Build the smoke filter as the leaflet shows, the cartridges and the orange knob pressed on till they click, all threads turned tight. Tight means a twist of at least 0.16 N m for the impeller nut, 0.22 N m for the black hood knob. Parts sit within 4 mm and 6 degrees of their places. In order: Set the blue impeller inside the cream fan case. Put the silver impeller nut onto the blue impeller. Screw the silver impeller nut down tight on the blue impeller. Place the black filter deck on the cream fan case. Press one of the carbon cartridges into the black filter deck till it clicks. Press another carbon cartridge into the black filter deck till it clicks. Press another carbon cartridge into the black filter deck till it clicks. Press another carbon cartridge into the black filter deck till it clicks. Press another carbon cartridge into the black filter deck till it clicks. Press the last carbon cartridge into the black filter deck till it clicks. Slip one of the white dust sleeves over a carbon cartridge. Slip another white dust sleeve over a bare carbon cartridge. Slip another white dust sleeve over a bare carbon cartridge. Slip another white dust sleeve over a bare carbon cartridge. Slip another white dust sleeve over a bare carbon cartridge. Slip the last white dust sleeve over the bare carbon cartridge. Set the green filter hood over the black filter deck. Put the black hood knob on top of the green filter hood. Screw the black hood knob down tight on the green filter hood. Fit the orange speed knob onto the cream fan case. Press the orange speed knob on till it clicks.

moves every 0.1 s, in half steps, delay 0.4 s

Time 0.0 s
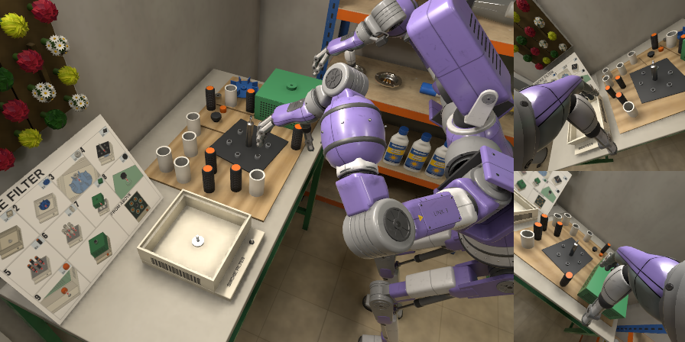C547 R564655499500600500404500530096t515488623i521606624m504606625r487607622e632635547 L523654421500600500596500470096t515512623i521394624m504394625r487393622e557637346

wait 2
Ri501500500r500489501
Ri502500500m501500500r500458494
Rm502500500r502436467
Rm502500500r503447447
Ri501500500r502475456
Rr501495477
Rr500499493
Rr500500495
Rr500501496 B503502505
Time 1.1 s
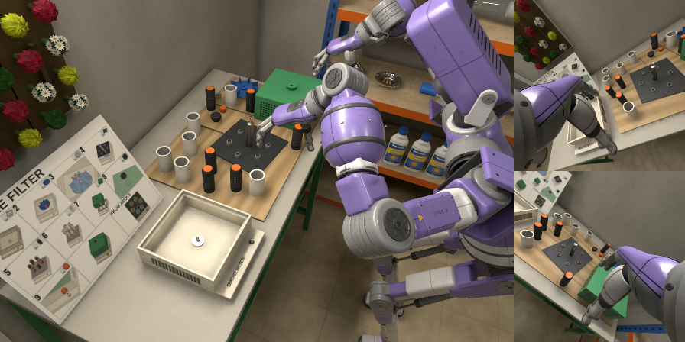C547 R564655499500600500404500530096t515488623i523606624m506606625r489544593e632635547 L523654421500600500596500470096t515512623i521394624m504394625r487393622e557637346

B511506517
B522512533
B533519549
B540524560
B545527568
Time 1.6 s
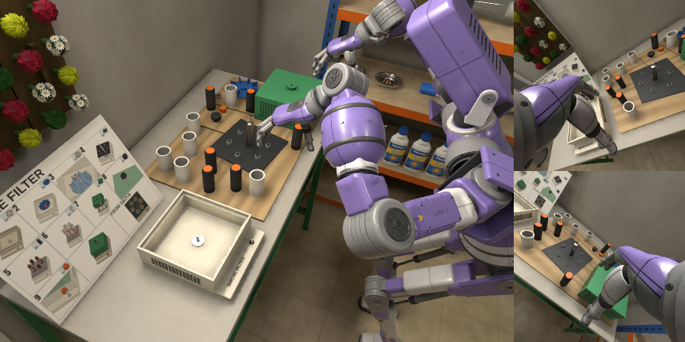C547 R564655499500600500404500529096t515488623i524605624m506606625r490540567e631635546 L523654421500600500596500471096t515512623i521394624m504394625r487393622e557637345

B546528571
B544527568
B540525563
B533521552
B525515539
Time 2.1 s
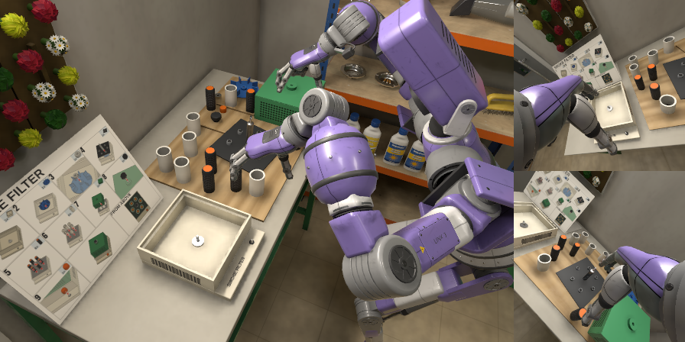C547 R528655472500600500400500509096t515488623i524605624m506606625r490540566e579635529 L504654387500600500600500491096t515512623i521394624m504394625r487393622e553637317

B514508522
hold
hold
hold
hold
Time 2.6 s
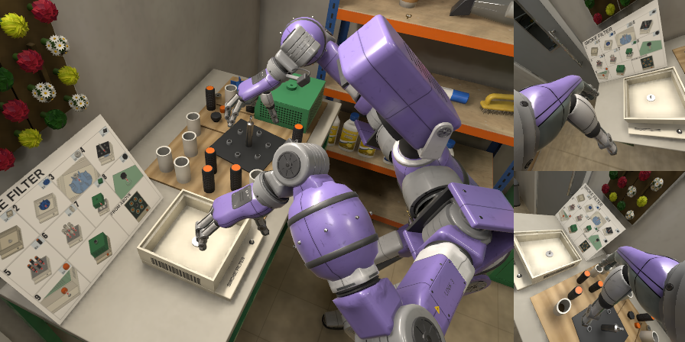C547 R501655441501600500400501491096t515488623i524605624m506606625r490540566e546635511 L493654353500600500600500509096t515512623i521394624m504394625r487393622e554637297

hold
hold
hold
hold
R501502498498500499500
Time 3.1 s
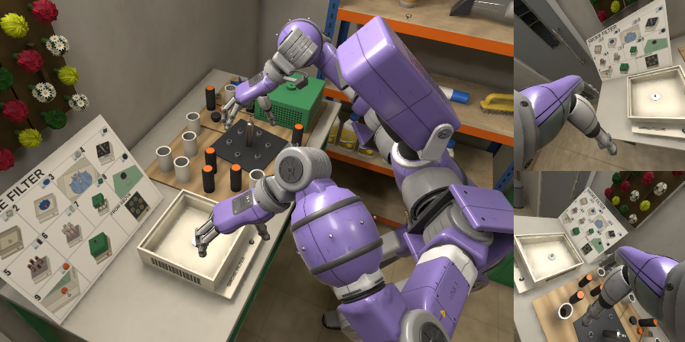C547 R501655439500600500401500489096t515488623i524605624m506606625r490540566e544635510 L494654351500600500599500511096t515512623i521394624m504394625r487393622e555637295

R502506494493500495500
R504514489487500489500
R509520482479500482500
R512526474470502476500
R516526469462506469500
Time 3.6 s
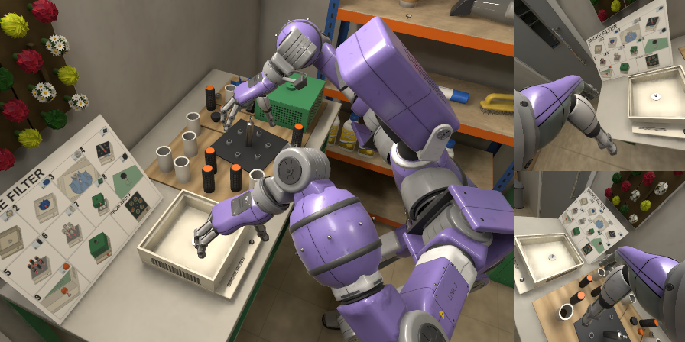C547 R501656439501600498401501489096t515488623i524605624m506606625r490540566e544636510 L493654351500600500599500511096t515512623i521394624m504394625r487393622e555637295

R518524464454508462500
R519518460446512456500e516530519
R516510457438518449500e520530520
R508496460432526443500
R497482467425532436500
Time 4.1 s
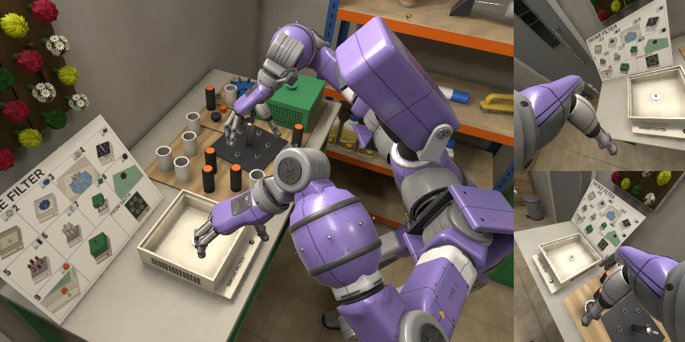C547 R504661432521594474402519489096t515488623i524605624m506606625r490540566e544640511 L493654351500600500599500511096t515512623i521394624m504394625r487393622e555637295

R480468480421542430500
R455458496417550425500
R428454522415558419500
R399460554413568417500
R374476594412578410500
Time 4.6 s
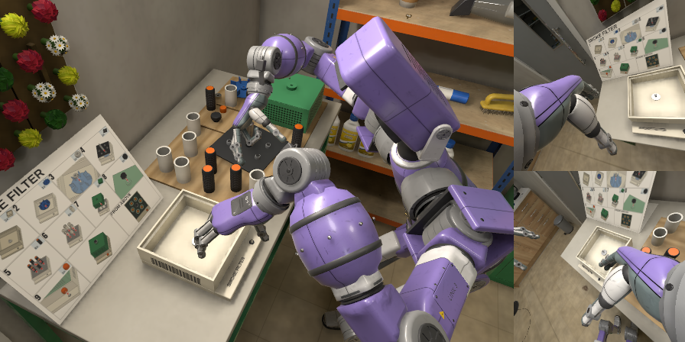C547 R507658419545544422419557485096t515488623i524605624m506606625r490540566e549649516 L493654351500600500599500511096t515512623i521394624m504394625r487393622e555637295

R359504633412584408500
R354538676412592408500
R367576711418596410500
R393616744420602411500
R435646762423608414500
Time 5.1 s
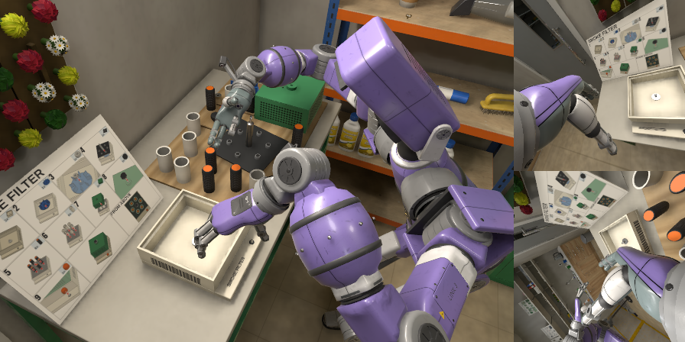C547 R481646432487455412462585463096t515488623i524605624m506606625r490540566e559657522 L493654351500600500599500511096t515512623i521394624m504394625r487393622e555637295

R482664779424614417500
R520638780425616432500
R536574771424616457500
R547520754420614479500
R564498726417610493500
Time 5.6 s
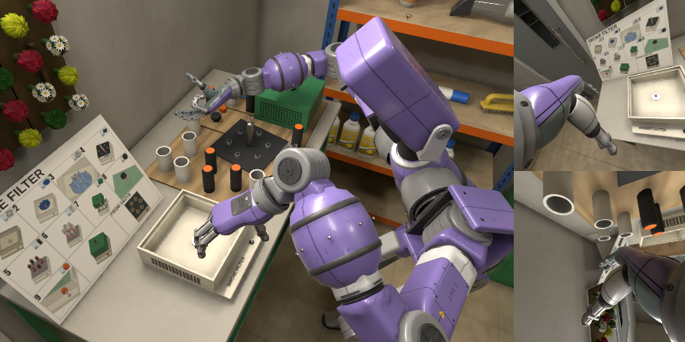C547 R451673496406467504474566430096t515488623i524605624m506606625r490540566e572658526 L493654351500600500599500511096t515512623i521394624m504394625r487393622e555637295

R581500692415604500500
R587506645415592505500
R591510612416586509500
R586512579419578513500
R575512551425568513500
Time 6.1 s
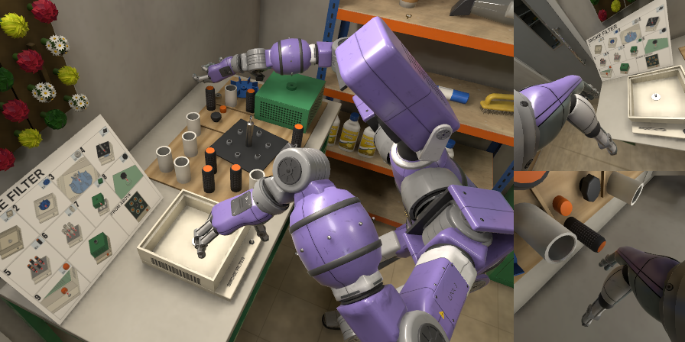C547 R465689565454529584421529446096t515488623i524605624m506606625r490540566e578654528 L493654351500600500599500511096t515512623i521394624m504394625r487393622e555637295

R564510530429558512500
R556506514433550514500
R545502504442540513500
R535498498451534512500
R525496494458528510500
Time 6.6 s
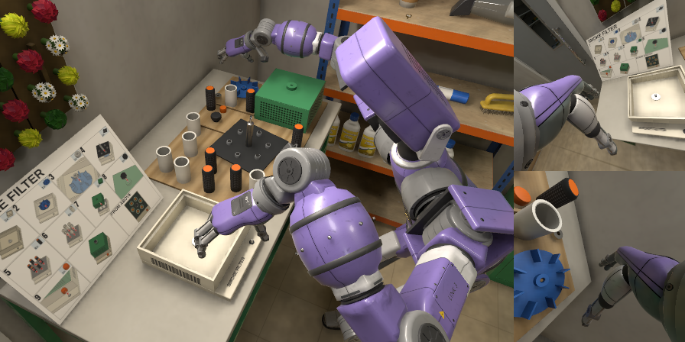C547 R489694587502584554400500504096t515488623i524605624m506606625r490540566e578653528 L494654351500600500599500511096t515512623i521394624m504394625r487393622e555637295

R517496494467520509500
R512496496476514506500
R508496496486508503500
R503498497493504502500
hold
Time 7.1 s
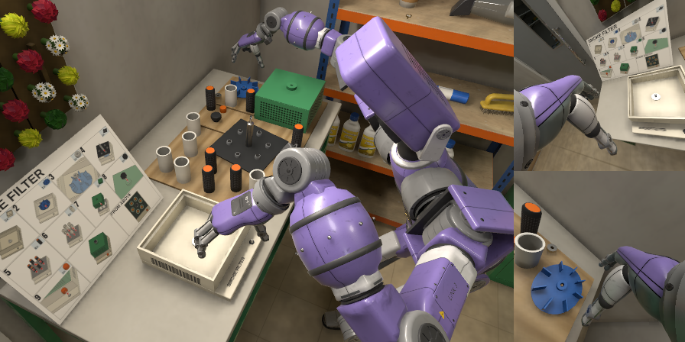C547 R499695585502600509407499536096t515488623i524605624m506606625r490540566e579652528 L493654351500600500599500511096t515512623i521394624m504394625r487393622e555637295

hold
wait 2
R499502502t500503501i500494501m500497500 L490502488
R499506502t500509501i500488501m500491500 L479504475
R500506500t500512501i500486501m500488500 L476508466
R502506501t500511500i500488500m500488500 L480510463
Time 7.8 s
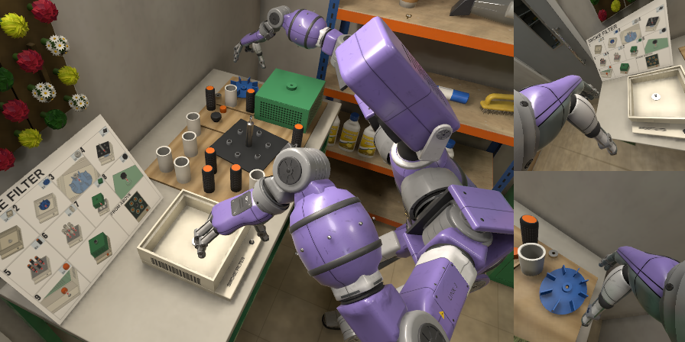C547 R500694584500600499409500542096t515488623i524605624m506606625r490540566e579652528 L493654351500600500599500511096t515512623i521394624m504394625r487393622e555637295

R502508501t500511500i500489500m500488500 L487516461
R500508500t500513500i500489500m500488500 L492520463
R500508500t500514500i500489500m500488500 L501524464
R500510500t500512500i500489500m500488500 L508528467
R500510500t500511500i500488500m500488500 L514530469
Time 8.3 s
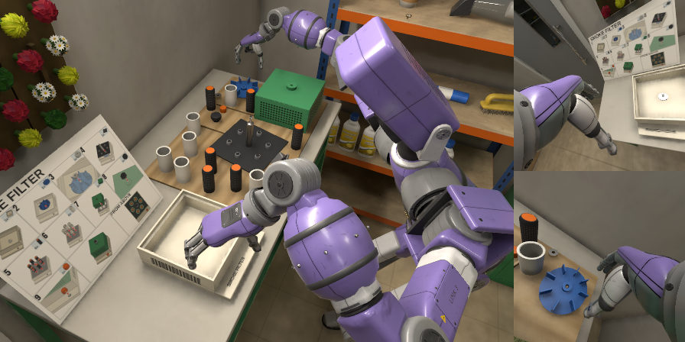C547 R500695584500600499409500541078t515499624i524591626m506595625r490540566e579652528 L489655345500600500599500511096t515512623i521394624m504394625r487393622e556639294

R500510500t500510500i500488500m500488500 L517532472
R500512500t500509500i500488500m500488500 L520530475
R502512501t500510500i500494500m500489500 L524532477
R502512501t500509500i500496500m500495500 L525530479
R500512500t500504500m500496500 L526530482
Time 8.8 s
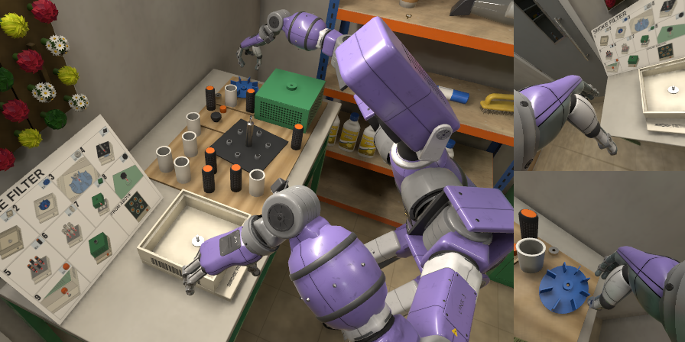C547 R500698584500600499409500541043t515517624i524574626m506576625r490540566e579652528 L490662336500600500599500511096t515512623i521394624m504394625r487393622e562644288

R500512500m500499500 L523526485
R500512500t500505499i500496499m500495499r500500499 L517520489
R500512500t500502500i500499500m500499500r501500500 L511512493
R500510500r501500500
R500508500m500502500r500500501
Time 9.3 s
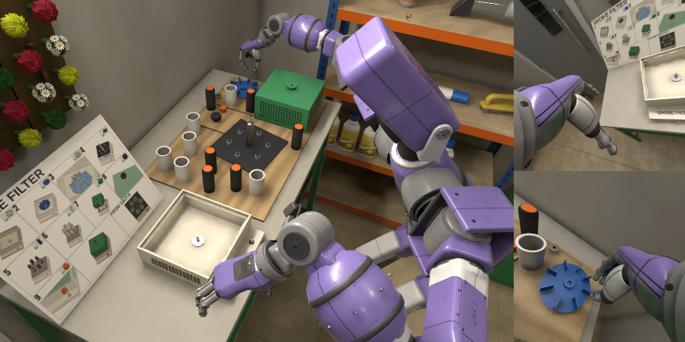C547 R501701584500600499409500541017t515530624i524562626m506563626r490540566e579653528 L496671329500600500599500511096t515512623i521394624m504394625r487393622e573649283

R500508500i500501500
R500508500r499500500
R500508500
R500508500
R500506500
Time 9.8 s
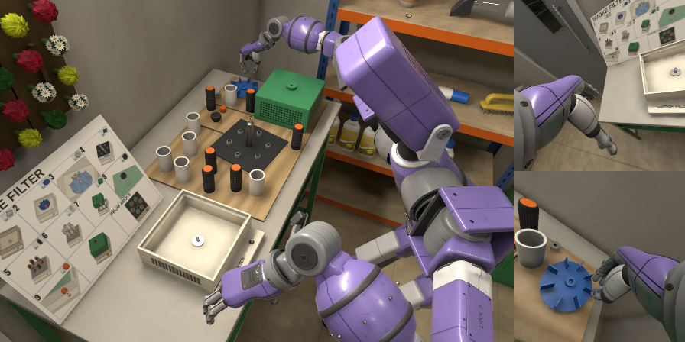C547 R501704584500600499409500541014t515532624i524561626m506561625r491540566e579653528 L498673328500600500599500511096t515512623i521394624m504394625r487393622e575650282

R500506500
hold
R500504500
R500504500
hold
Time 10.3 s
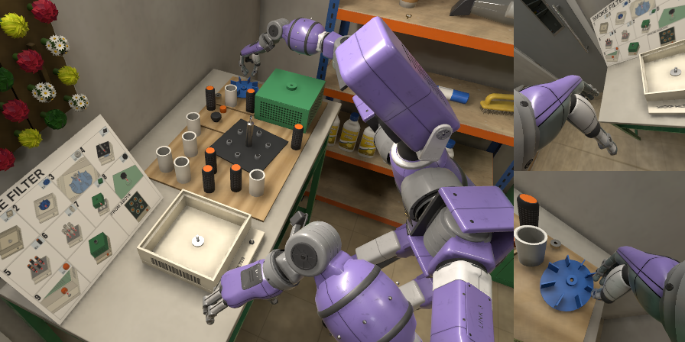C547 R501706584500600499409500541015t515532624i524562626m506562625r490540566e579653528 L498673328500600500599500511096t515512623i521394624m504394625r487393622e575650282

R500502500
hold
hold
hold
R498510499
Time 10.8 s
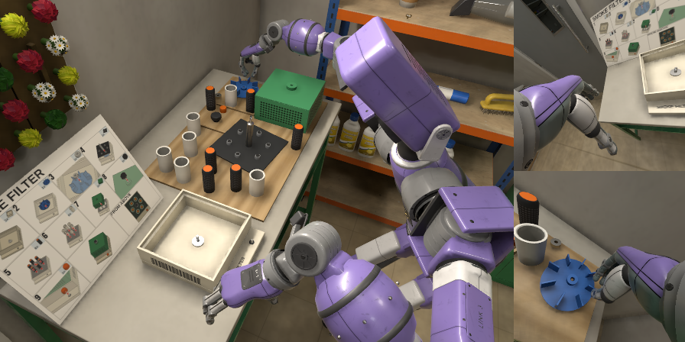C547 R501707584500600499409500541015t515532624i524562626m506562625r490540566e579653528 L498673328500600500599500511096t515512623i521394624m504394625r487393622e575650282

R498520499
R498526499
R500526500
R500522500
R500518500
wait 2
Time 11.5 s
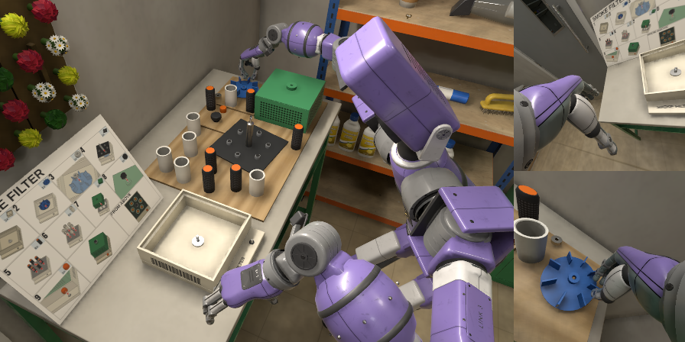C547 R500710584500600499409500542015t515532624i524562626m506562625r490540566e578654528 L498673328500600500599500511096t515512623i521394624m504394625r487393622e575650282

hold
R500500500
Rt500503500i500497500m500498500
R500498500503500499500t500505500i500494500m500496500
Rt500505500m500496500
Rt500505500i500494500m500495500
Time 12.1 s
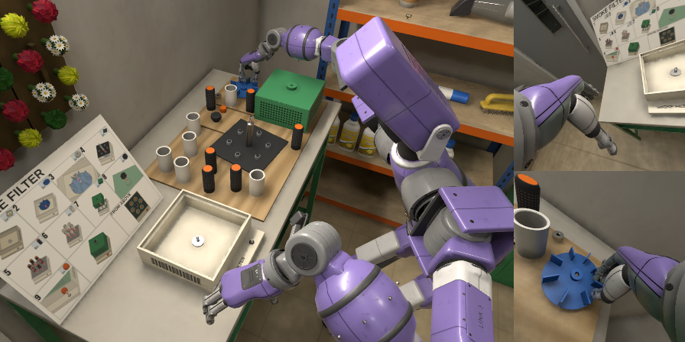C547 R500714584500600499409500541015t515532624i524562626m506562625r490540566e578655528 L498673328500600500599500511096t515512623i521394624m504394625r487393622e575650282

Rt500505500i500494500m500495500
Rt500505500i500494500m500495500
Rt500502500i500498499m500495500
Rt500504498i499496498m500499499
R500502500t501511496i498493497m500497498r500500498
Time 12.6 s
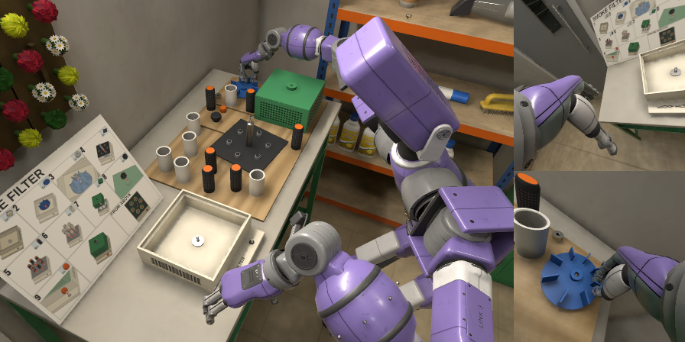C547 R500714584500600500409500542004t515537625i524555626m506557625r490540566e578655528 L498673328500600500599500511096t515512623i521394624m504394625r487393622e575650282

Rt502519493i498492497m500495497r500500497
R500498500t502521492i498492497m500494497
R500484500r500500497
R499466497r500500497
R500444494t502519493m499496498
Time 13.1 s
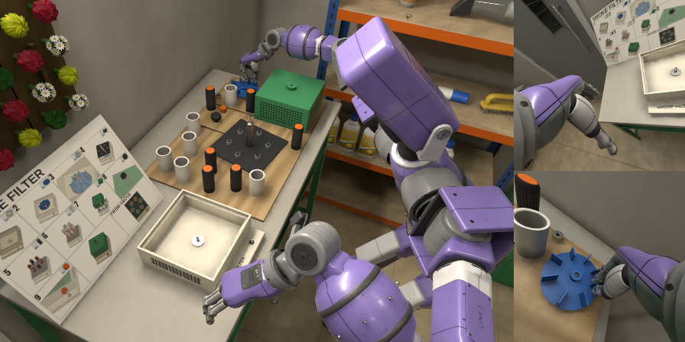C547 R500714584500600500409500542000t515538625i524551626m506552624r490540565e578655528 L498673328500600500599500511096t515512623i521394624m504394625r487393622e575650282

R499424487i498493497m499495497r500501497
R495410468500498500500
R488408445500496500500
R484420415500494500500t504519493i498495498m499493497r500501497
R482440393498494499500
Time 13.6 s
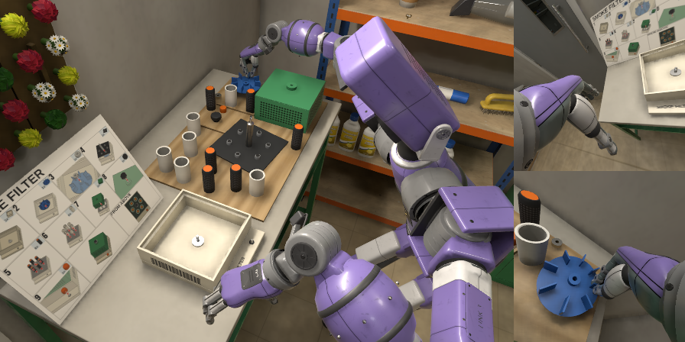C547 R500705583500600501409500542000t514538625i524550625m506553624r490540561e579653528 L498673328500600500599500511096t515512623i521394624m504394625r487393622e575650282

R480466380498492499500e528478500
R478484370497490501500r500501499e522486499
R476494370497488501500
R477500372498488499500
R476500370498488499500
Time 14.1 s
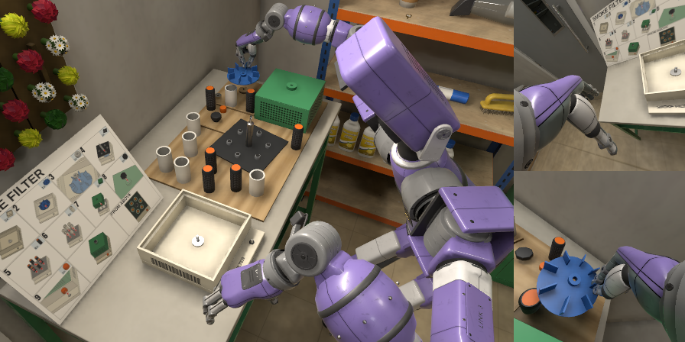C547 R497686563501600501407500538000t514538625i523550625m506553624r490542557e587645528 L498673328500600500599500511096t515512623i521394624m504394625r487393622e574650282

R476500370498490499500
R478498370498490499500
R478498370498488499500
R477500372498488499500
R477500372500490500500
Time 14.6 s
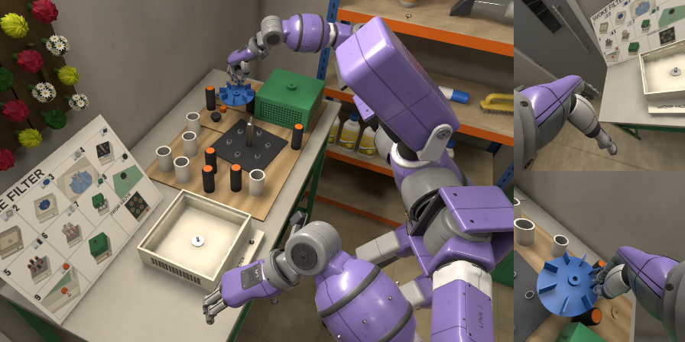C547 R490684526500600501404500528000t514538625i523550625m506553624r490543556e587644528 L498673328500600500599500511096t515512623i521394624m504394625r487393622e574650282

R478498370500490500500e405568474
R476496370498490499500e401562463
R476498370498488499500
R476500368500488500500
R476498368500490500500
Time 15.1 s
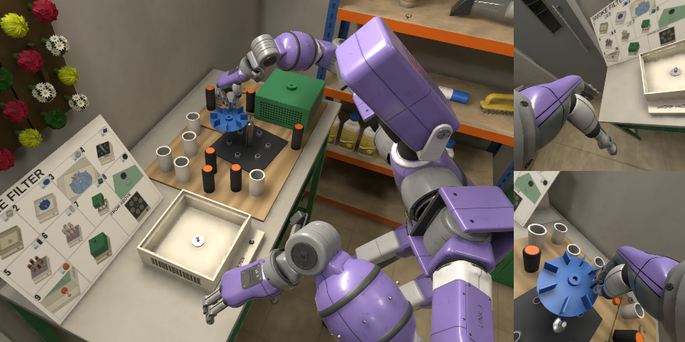C547 R484684492500600501402500518000t514538625i523550625m506553624r490543556e569659525 L498673328500600500599500511096t515512623i521394624m504394625r487393622e574650282

R476498368500490500500
R478498368500488500500
R478498370500488500500e419504413
R478498370500490500500
R478500370497490501500
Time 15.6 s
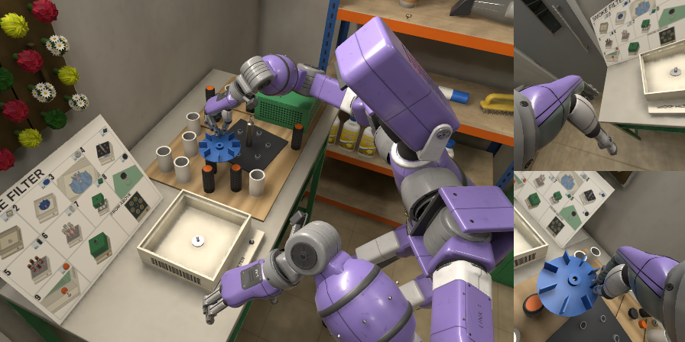C547 R478683461500600501401500510000t514538625i523550625m506553624r490543556e547669513 L498673328500600500599500511096t515512623i521394624m504394625r487393622e574650282

R478510370497490501500
R478520375500492500500
R482540393500494500500
R486558412t505519493i499496498m500493496
R490566445e497526467
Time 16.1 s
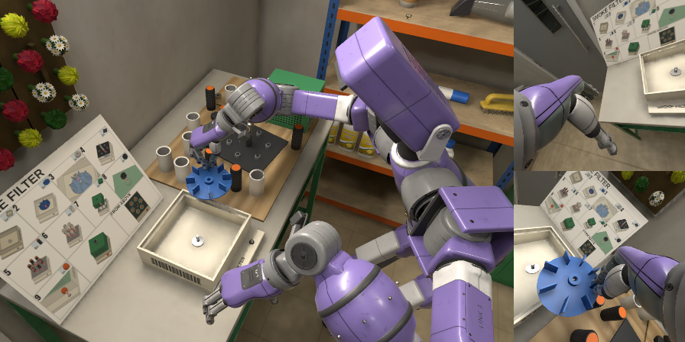C547 R472683427500600500400500500000t514538625i523550625m506553624r490543556e526671489 L498673328500600500599500511096t515512623i521394624m504394625r487393622e574650282

R493566467
R496552488
R500538496
R500518500
hold
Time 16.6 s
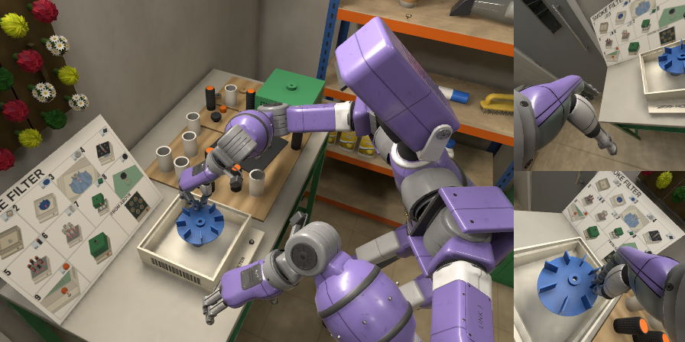C547 R468697403501600501400501497000t514538625i523550625m506552624r490543556e519677469 L498673328500600500599500511096t515512623i521394624m504394625r487393622e574650282

hold
hold
R497500501499500502500
R493502502497500503500
R490502503497500503500
R492504504497500503500
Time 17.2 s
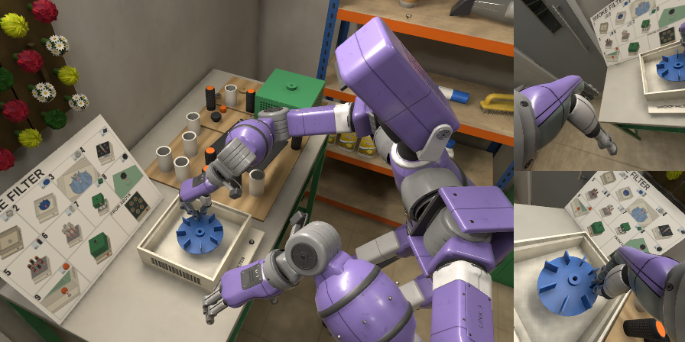C547 R468703403501600500400501497000t514538625i523550625m506552624r490543556e520679469 L498673328500600500599500511096t515512623i521394624m504394625r487393622e575650282

R496508500
R500512500
R501512498
R500512500
R500512500
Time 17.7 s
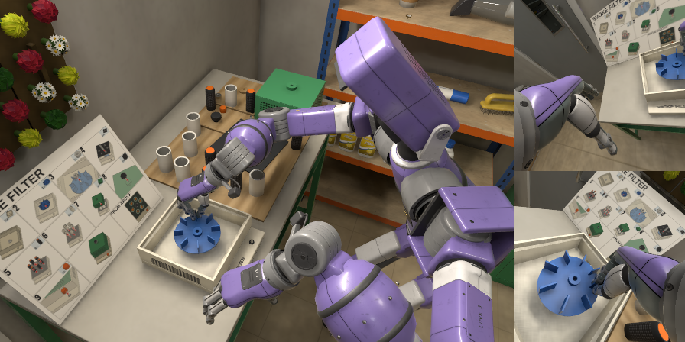C547 R466703403498600498400498497000t514538625i523550625m506552624r490543556e520680470 L498673328500600500599500511096t515512623i521394624m504394625r487393622e575650282

R500512500
R500510500
R500510500t505520492i500497498m499492496
R500512500
R500512500
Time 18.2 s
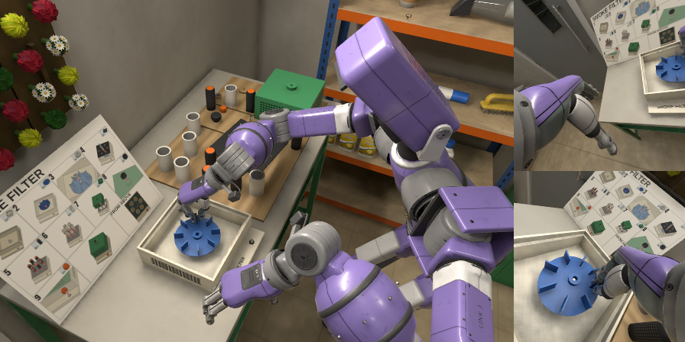C547 R466707403498600498400498497000t514538625i523550626m506552624r490543556e521682471 L498673328500600500599500511096t515512623i521394624m504394625r487393622e575650282

R500512500
R500510500
R500510500
R500508500
R500506500
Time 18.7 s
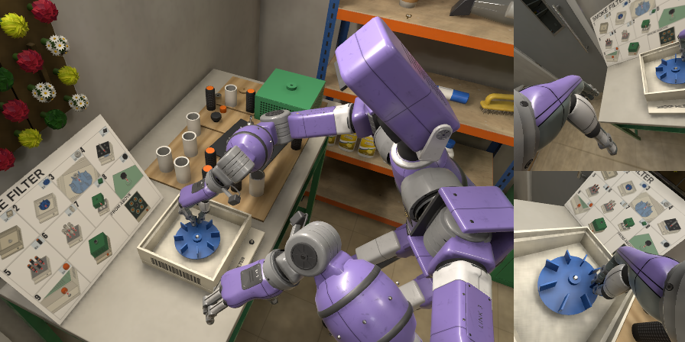C547 R466710403498600498400498497000t515539625i524550626m505552624r490543556e522683471 L498673328500600500599500511096t515512623i521394624m504394625r487393622e575650282

hold
hold
hold
R500500500500502500500t503511497i499498500m500496498
R500498500500506500500t500501500i500500501m500499500
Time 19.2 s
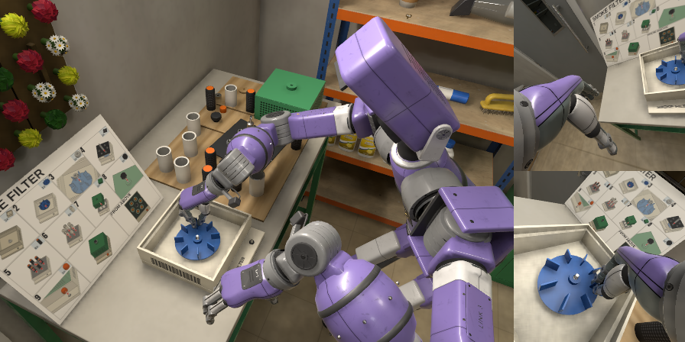C547 R466712403498600498400498497000t515539624i524550626m505553624r490543556e523685471 L498673328500600500599500511096t515512623i521394624m504394625r487393622e574650282

R500482500t500499500i500501500m500501500
R500460504t500498500i500501500m500501500
R501436515500502500500t500499499i500502500m500502499e490464511
R501424532500504500500t500499500i501506502m500503500
R499422559499510497500t500494499i499509499m500509500r500499503
R501432584499516497500t500488500i501519501m500514501r500499505
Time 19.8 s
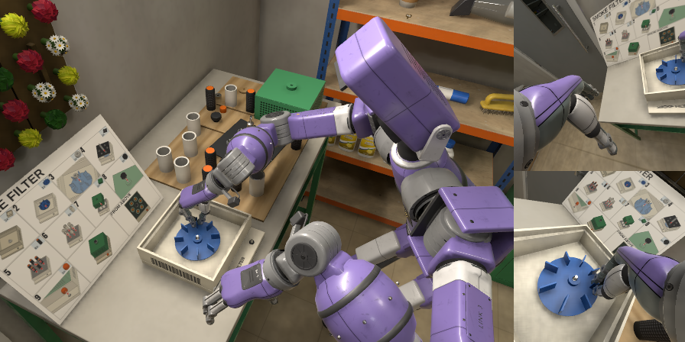C547 R466709403498600498400498499001t514536625i524551626m505554625r490543556e522684470 L498673328500600500599500511096t515512623i521394624m504394625r487393622e575650282

R502450610499524497500t501484500i500519500m501518501r500499505
R503468625499530497500t501489500i501516500m501512501r500499506
R503486629498534495500m501505500r500499505e534488575
R502494629498534495500t500499500e538488571
R503496631500536496500r500499502e543490569
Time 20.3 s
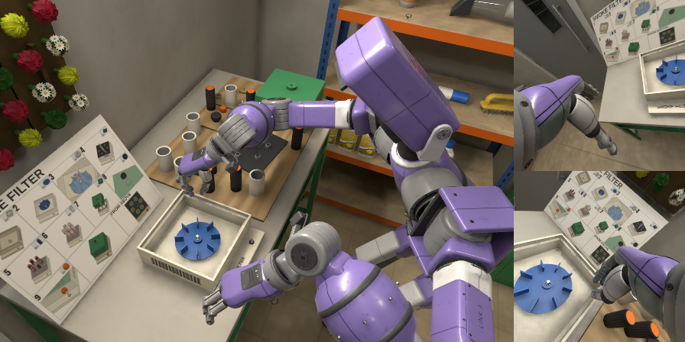C547 R466691417498600497400499508020t514528624i523562626m505565625r490542560e521676477 L498673328500600500599500511096t515512623i521394624m504394625r487393622e575650282

R503498631500536496500e545490563
R503496629500534496500
R502498629500534496500
R503496631500536496500
R503496629499534497500
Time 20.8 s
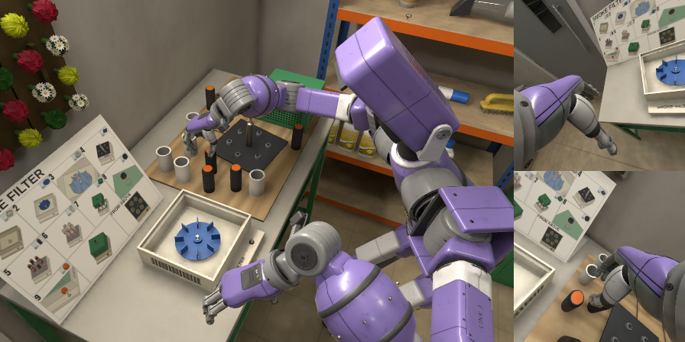C547 R467688452501600495408502539038t515520625i524573626m506573625r490540566e531673496 L498673328500600500599500511096t515512623i521394624m504394625r487393622e575650282

R502496633499536497500
R501498630499536497500e533480531
R503498629500534496500e527480525
R503496629500534496500e523482519
R503496631499536497500
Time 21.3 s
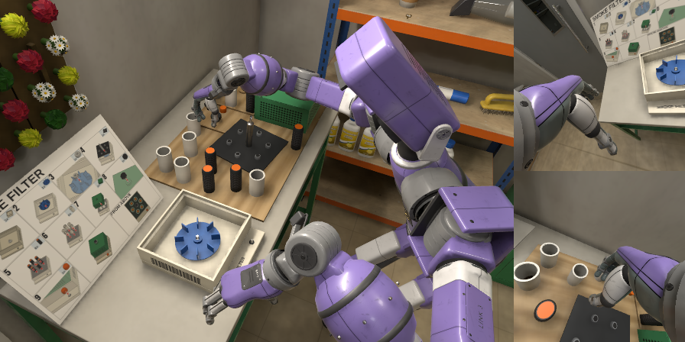C547 R468687486502600493424506565038t515520625i524573626m506573625r490540566e542670509 L498673328500600500599500511096t515512623i521394624m504394625r487393622e575650282

R502496633499536497500
R504498627499534497500
R503504631499534497500
R502522622501530498500
R501542613501526496500
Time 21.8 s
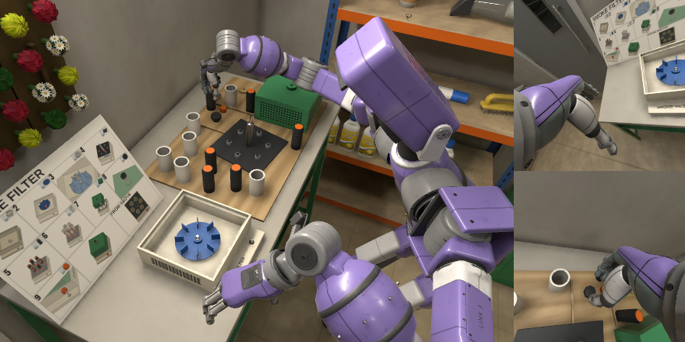C547 R469686520503599490449510586038t515520625i524573626m506573625r490540566e549665515 L498673328500600500599500511096t515512623i521394624m504394625r487393622e575650282

R501564590503518499500
R500580564502510501500
R499582538
R498572518
R498554506
